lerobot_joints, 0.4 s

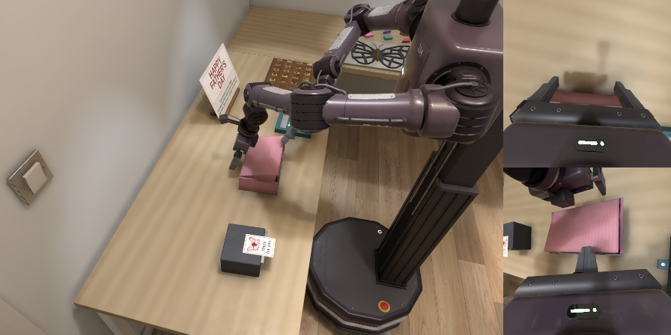R joints 51 50 -86 122 -31 -46 -56, 432 -44 123, 50 35 -79, 12 -93 -34, 0. L joints 82 2 -116 60 -54 -10 -28, 595 5 60, 30 1 -95, 2 -100 0, 108. Torso joints 795. Base. Camera 389 850 939, 12 -67 -74, -98 -20 2
{"right_j1.pos": 51.5, "right_j2.pos": 49.9, "right_j3.pos": -86.4, "right_j4.pos": 121.6, "right_j5.pos": -31.2, "right_j6.pos": -46.2, "right_j7.pos": -56.2, "right_grip.pos": 0, "left_j1.pos": 81.7, "left_j2.pos": 1.8, "left_j3.pos": -116.4, "left_j4.pos": 59.7, "left_j5.pos": -54.5, "left_j6.pos": -10.1, "left_j7.pos": -27.7, "left_grip.pos": 98, "t1.pos": 794.8, "forward.pos": 0.0, "left.pos": 0.0, "turn_left.pos": 0.0}

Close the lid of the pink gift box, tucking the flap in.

{"right_j1.pos": 51.2, "right_j2.pos": 46.8, "right_j3.pos": -85.5, "right_j4.pos": 112.8, "right_j5.pos": -34.5, "right_j6.pos": -37.6, "right_j7.pos": -55.7, "right_grip.pos": 0, "left_j1.pos": 85.6, "left_j2.pos": 21.6, "left_j3.pos": -111.0, "left_j4.pos": 85.6, "left_j5.pos": -53.7, "left_j6.pos": -16.9, "left_j7.pos": -14.8, "left_grip.pos": 48, "t1.pos": 798.0, "forward.pos": 0.0, "left.pos": 0.0, "turn_left.pos": 0.0}
